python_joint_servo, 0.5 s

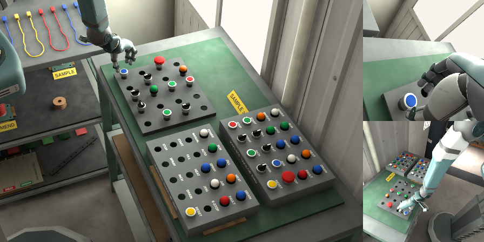R joints -18 71 102 -30 -1, 554 181 89, 0 -1 -100, 95 32 0, 41, tips 15 19 125, 22 74 126, 4 75 126. Torso joints 939. Camera -113 -1072 1276, 41 56 -72, 82 -58 2
arm.servo_j([-0.322, 1.245, 1.777, -0.524, -0.009])
arm.gripper.move(0.041)
arm.move_thumb(0.015, 0.019, 0.125)
arm.move_index(0.022, 0.074, 0.126)
arm.move_middle(0.004, 0.075, 0.126)
torso.move(0.939)

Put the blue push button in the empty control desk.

arm.servo_j([-0.326, 1.321, 1.717, -0.544, -0.003])
arm.move_thumb(0.015, 0.018, 0.125)
arm.move_middle(0.005, 0.075, 0.126)
